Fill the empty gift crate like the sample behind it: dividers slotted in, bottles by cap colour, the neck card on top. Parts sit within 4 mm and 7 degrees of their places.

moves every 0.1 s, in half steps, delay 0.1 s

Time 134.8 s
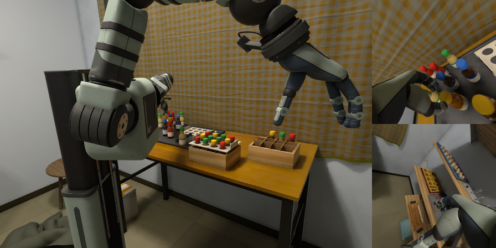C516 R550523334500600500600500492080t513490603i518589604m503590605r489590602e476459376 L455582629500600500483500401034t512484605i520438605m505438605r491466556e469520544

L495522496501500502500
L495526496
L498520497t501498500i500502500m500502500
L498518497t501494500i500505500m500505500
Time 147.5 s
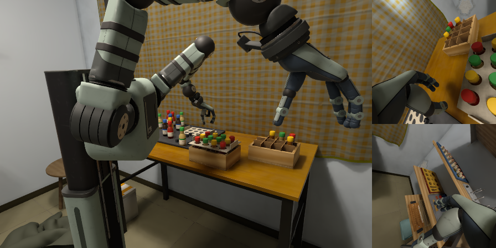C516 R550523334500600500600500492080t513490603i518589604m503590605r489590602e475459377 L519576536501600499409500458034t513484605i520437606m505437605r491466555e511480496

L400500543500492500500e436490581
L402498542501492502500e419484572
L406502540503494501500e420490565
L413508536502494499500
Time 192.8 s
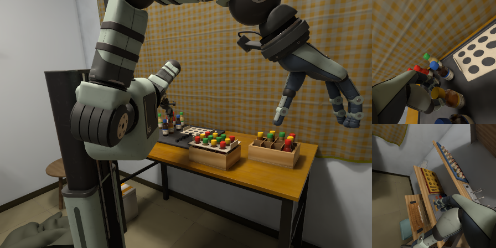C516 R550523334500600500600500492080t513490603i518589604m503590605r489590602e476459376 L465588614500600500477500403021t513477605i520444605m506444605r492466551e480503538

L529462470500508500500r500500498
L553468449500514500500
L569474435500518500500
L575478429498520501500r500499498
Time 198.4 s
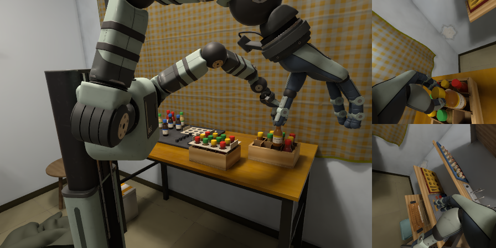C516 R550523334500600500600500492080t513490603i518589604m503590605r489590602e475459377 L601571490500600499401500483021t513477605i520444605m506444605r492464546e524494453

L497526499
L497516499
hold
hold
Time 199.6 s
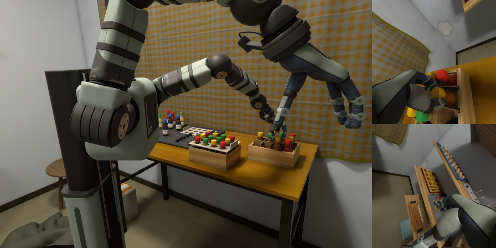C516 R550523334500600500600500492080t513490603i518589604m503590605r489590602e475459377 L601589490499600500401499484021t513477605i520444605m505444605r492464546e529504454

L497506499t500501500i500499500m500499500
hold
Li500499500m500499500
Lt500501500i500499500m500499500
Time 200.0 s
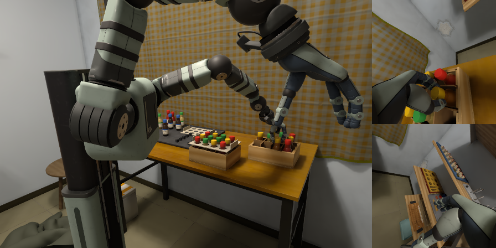C516 R550523334500600500600500492080t513490603i518589604m503590605r489590602e475459377 L601590490499600500401499484024t513479605i521442605m505443605r492464546e529504455

Lt500503500i500497500m500497500
Lt500506500i499495500m500495500r500501503
Lt500505500r500501504
Lt500503500r500500505
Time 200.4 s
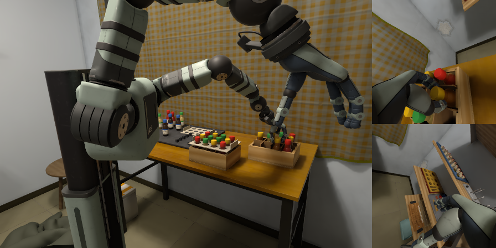C516 R550523334500600500600500492080t513490603i518589604m503590605r489590602e475459377 L601590490499600500401499484033t513484605i520438605m506439605r492465549e529504455

L498494501r500501505
L498482501r500501504
L497468499r500501503
L497456499
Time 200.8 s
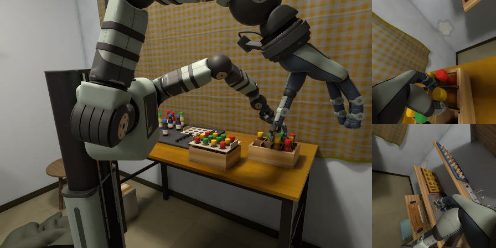C516 R550523334500600500600500492080t513490603i518589604m503590605r489590602e475459377 L601586490499600500401499484035t513485605i520437605m506438605r492466554e528502454

L498450501t500499500r500500501
L498456501r500500501e491484496
L497466499
L497482499
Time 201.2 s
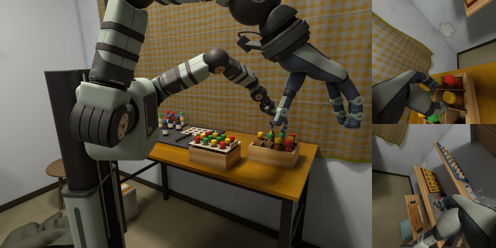C516 R550523334500600500600500492080t513490603i518589604m503590605r489590602e475459377 L601577490499600500401499484034t513484605i520437605m506438605r492466555e526498454

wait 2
L498498501
hold
B499504500
B495513500
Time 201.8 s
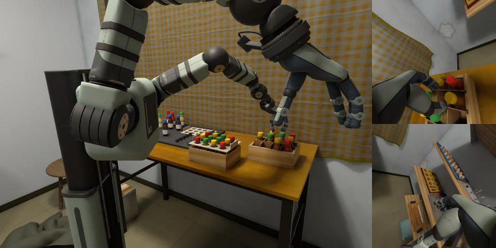C516 R550523334500600501600500492080t513490603i518589604m503590605r489590602e475459377 L601576490499600500401499484034t513484605i520437605m506438605r492466555e526497454

B489526500
B485539500
B482548500
B479553500
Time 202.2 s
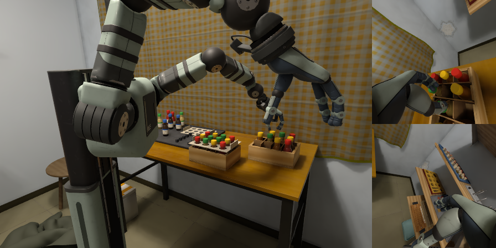C516 R546523347500600501600500492080t513490603i518589604m503590605r489590602e470459394 L597576503499600500401499484034t513484605i520437605m506438605r492466555e521497471

B479553500
B481549499
B484541499
B488530500
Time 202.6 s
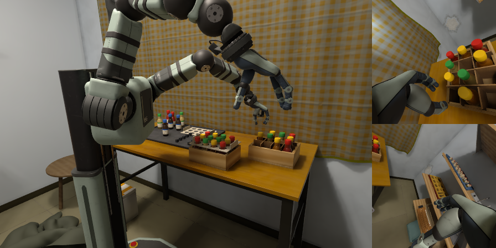C516 R539522372500600500600500492080t513490603i518589604m503590605r489590602e464459416 L590576527499600500401499484034t513484605i520437605m506438605r492466555e514497493

B493517501
hold
hold
hold
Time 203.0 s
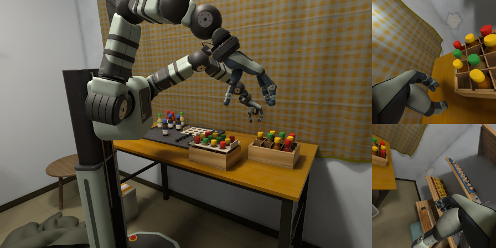C516 R537523378500600500600500492080t513490603i518589604m503590605r489590602e463459420 L588577534499600500401499484034t513484605i520437605m506438605r492466555e513497497

hold
hold
hold
hold
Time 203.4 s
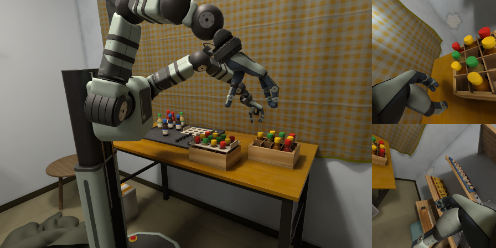C516 R537523377500600500600500492080t513490603i518589604m503590605r489590602e462459420 L588576533499600500401499484034t513484605i520437605m506438605r492466555e513497497

hold
L491484505500498500500
L480472518500496500500
L457478541500490500500
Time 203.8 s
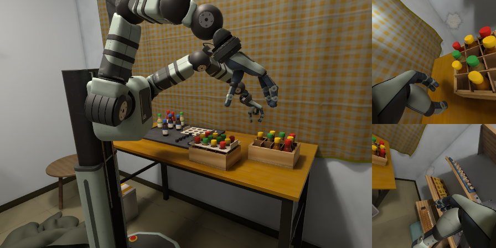C516 R537523377500600501600500492080t513490603i518589604m503590605r489590602e462459420 L587574534499600500401499483034t513484605i520437605m506438605r492466555e512495497

L436492562500484500500
L428498571500480500500
L426502575500480500500
L424502576500480500500
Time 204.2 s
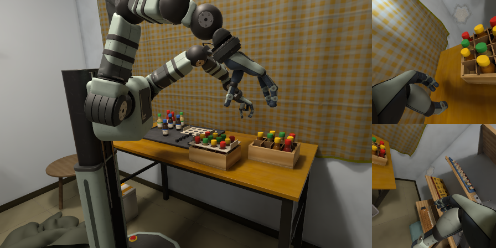C516 R537523377500600500600500492080t513490603i518589604m503590605r489590602e462459420 L574573548499600500404499471034t513484605i520437605m506438605r492466555e510490500

L424502576500480500500e501492525
L424500576500480500500
L424500576501478502500
L424500576501478502500
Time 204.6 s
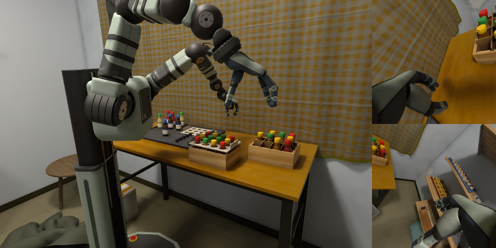C516 R537523377500600500600500492080t513490603i518589604m503590605r489590602e462459420 L557573565500600499410499456034t513484605i520437605m506438605r492466555e509487507

L426500575500480500500
L426502575500480500500
L423502574500480500500
L423500574502480499500
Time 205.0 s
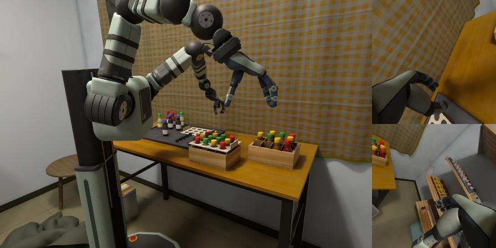C516 R537523377500600500600500492080t513490603i518589604m503590605r489590602e462459420 L541574582499600499418499442034t513484605i520437605m506438605r492466555e508485519

L426500575502480499500e492502555
L426500575501480502500
L426500575501478502500
L426500575500478500500
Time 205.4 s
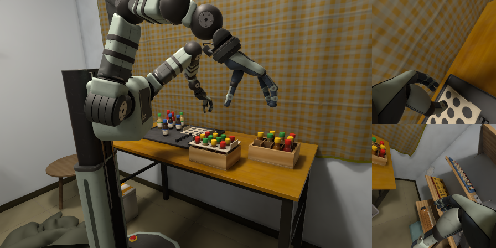C516 R537523378500600500600500492080t513490603i518589604m503590605r489590602e462459420 L525574599499600500428499430034t513484605i520437605m506438605r492466555e505485533

L425500573500480500500
L425500573500480500500
L425500573502480499500
L425500573502480499500
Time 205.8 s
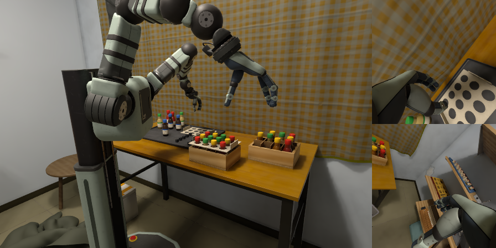C516 R537523378500600500600500492080t513490603i518589604m503590605r489590602e462459420 L508575616499600500441499420034t513484605i520437605m506438605r492466555e499486547

L426500575500480500500
L426500575500478500500
L425500573502478499500e467524556
L425500573502480499500
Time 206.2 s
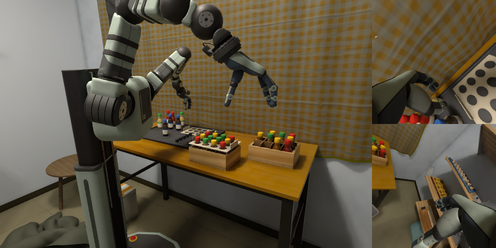C516 R537523378500600500600500492080t513490603i518589604m503590605r489590602e463459420 L492575634500600499454499411034t513484605i520437605m506438605r492466555e491489561

L425500573500480500500
L426500575502480499500
L426500572502480499500
L430506568502480499500
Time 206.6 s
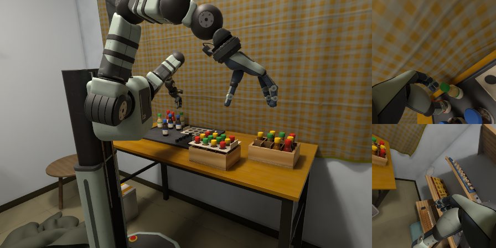C516 R537523378500600500600500492080t513490603i518589604m503590605r489590602e463459420 L475576650500600500468500405034t513484605i520437605m506438605r492466555e480495572

L441514557503484501500
L463522533501490502500
L487526510500496500500
L497516499
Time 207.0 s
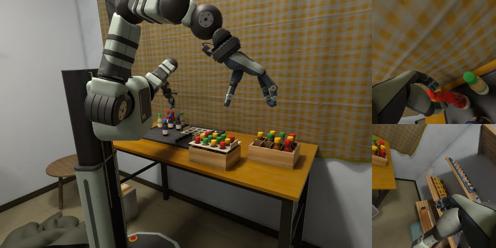C516 R537523378500600500600500492080t513490603i518589604m503590605r489590602e463459420 L465580661499600500478499402034t513484605i520437605m506438605r492466555e473501578

L499504498
hold
hold
hold
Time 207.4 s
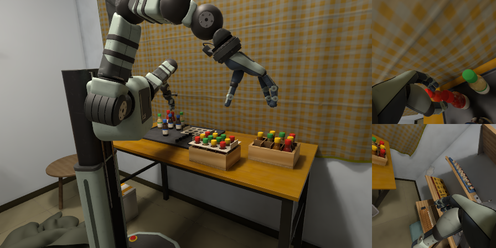C516 R537523378500600500600500492080t513490603i518589604m503590605r489590602e463459420 L465581661500600500478500402034t513484605i520437605m506438605r492466555e473502579

hold
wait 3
L500498496
hold
hold
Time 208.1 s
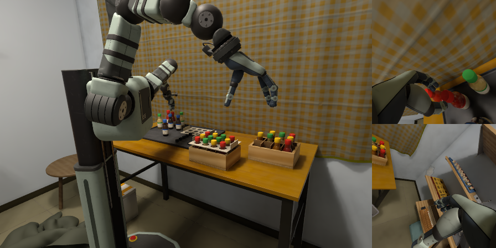C516 R537523378500600500600500492080t513490603i518589604m503590605r489590602e463459420 L465582661500600500478500402034t513484605i520437605m506438605r492466555e474502578

hold
L498512497
L501524497
L499528498
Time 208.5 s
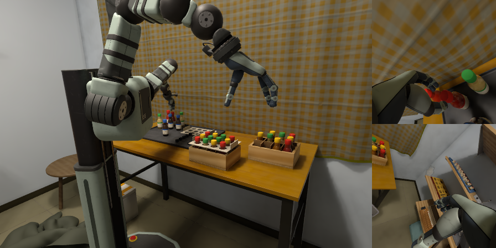C516 R537523378500600500600500492080t513490603i518589604m503590605r489590602e463459420 L465584660500600500478500402034t513484605i520437605m506438605r492466555e474503579

L499526498t500498500i500501500m500502500
L499522498t500495500i500505500m500505500
L499516498t500495500
Lt500495500i500505500m500505500
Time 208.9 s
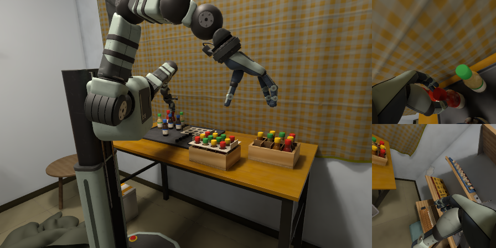C516 R537523378500600500600500492080t513490603i518589604m503590605r489590602e463459420 L466589660500600500478500402028t513481605i520440605m505441605r492466555e473506580

L496500498t500495500i500505500m500505500
Lt500498500i500505500m499500500
Lt500498499i500501499m500501499
Lt500492498i500502499m500503499r500500499
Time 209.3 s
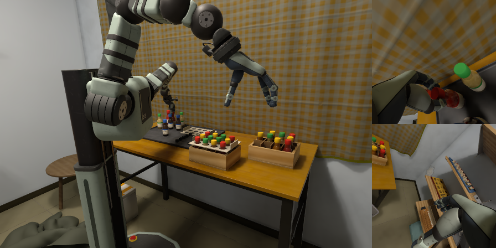C516 R537523378500600500600500492080t513490603i518589604m503590605r489590602e463459420 L466590660500600500478500402023t513479605i520444606m505443605r492466555e473506580

Lt501487496i499504498m500506498r500500497
Lt501487496i499506498
Lm500506498
L499496498r500500498
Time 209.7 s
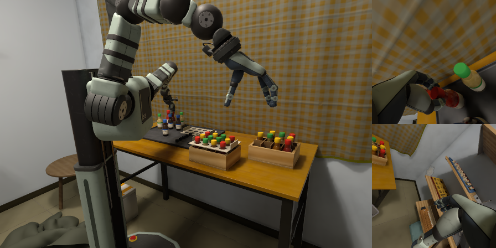C516 R537523378500600500600500492080t513490603i518589604m503590605r489590602e463459420 L466590660500600500478500402021t513477604i520443605m505444605r492466553e473506580

L499490498r500500498
L499476498r500500498
L499456498
L501430495r500500498
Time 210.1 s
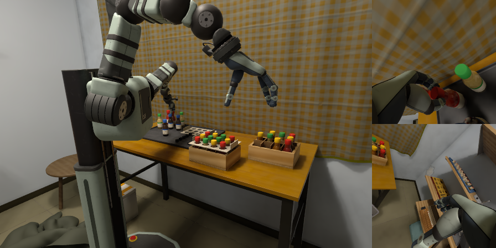C516 R537523378500600500600500492080t513490603i518589604m503590605r489590602e463459420 L466587661500600500478500402021t513477604i520443605m505444605r492466551e474503579

L506410490
L514402480
L522400471m499507498r500499498
L534408459500504500500
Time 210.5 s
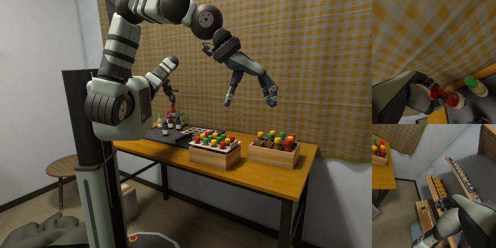C516 R537523378500600500600500492080t513490603i518589604m503590605r489590602e463459420 L468568658500600500478500402021t513477604i520443605m505444605r492466549e478492572

L545420449498510501500
L555436439498518501500
L561452430500524500500r500499499
L566468425500524500500
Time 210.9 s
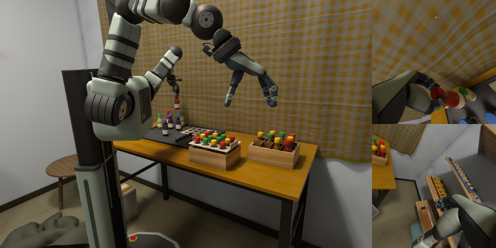C516 R537523378500600500600500492080t513490603i518589604m503590605r489590602e463459420 L480552646499600500468500405021t513477604i520443605m505444605r492465547e485482559

L569480423499522498500e544484440
L571490422499520498500
L571498422500520500500
L571500422500520500500
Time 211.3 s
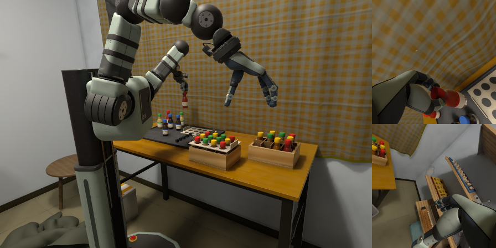C516 R537523378500600500600500492080t513490603i518589604m503590605r489590602e463459420 L495549629500600500453500412021t513477604i520443605m505444605r492464546e494479545

L570500421500520500500
L570500421500520500500
L568500422498518501500
L569500423499518498500e527508434
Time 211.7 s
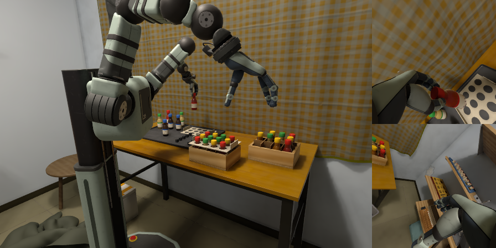C516 R537523378500600500600500492080t513490603i518589604m503590605r489590602e463459420 L512549612499600500440500420021t513477604i520443605m505444605r492464546e501479530

L571500422499520498500e525512435
L570500421500520500500
L568500422500518500500
L569498423499518498500
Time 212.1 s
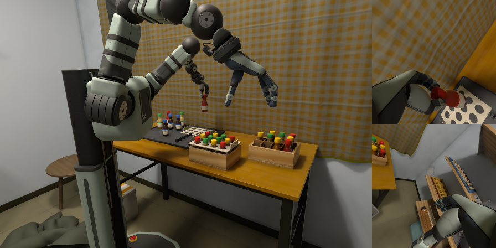C516 R537523378500600500600500492080t513490603i518589604m503590605r489590602e462459420 L528550594499600500429500430021t513477604i520443605m505444605r492464546e505481515

L571498422499520498500
L571500422500520500500
L571500422500518500500t500489497i499506499e509520447
L571500422499518498500e506522450
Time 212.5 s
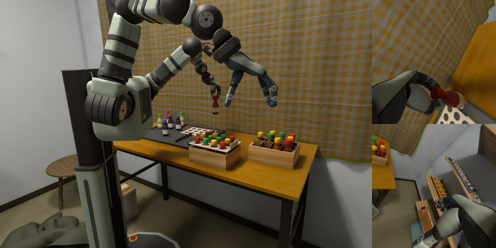C516 R537523378500600500600500492080t513490603i518589604m503590605r489590602e462459420 L544551577500600500420500441021t513477604i520443605m505444605r492464546e506484502

L569500423499520498500
L569500423500520500500
L569500423500520500500
L571500422499520498500
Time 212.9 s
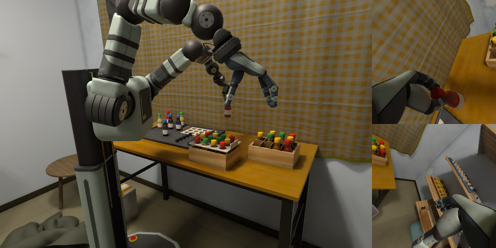C516 R537523377500600500600500492080t513490603i518589604m503590605r489590602e462459420 L560551560499600500412499453021t513477604i519443605m505444605r492464546e506488494

L571500422499518498500
L571500422499518498500
L570500425499520498500e509522488
L570500425502520499500
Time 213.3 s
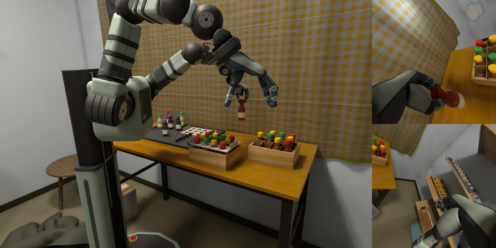C516 R537523377500600500600500492080t513490603i518589604m503590605r489590602e462459420 L577552543500600499406500467021t513477604i519443605m505444605r492464546e507491490

L569500423500518500500
L565502428499518498500
L557506439499516498500
L535518461499510498500
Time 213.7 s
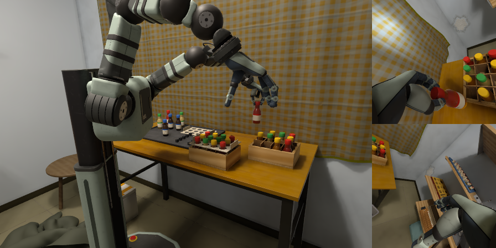C516 R537523377500600501600500492080t513490603i518589604m503590605r489590602e462459420 L592553526500600500402500481021t513477604i519443605m505444605r492464546e510495491

L513526483
L502518496
Lt499489497m501507497
hold
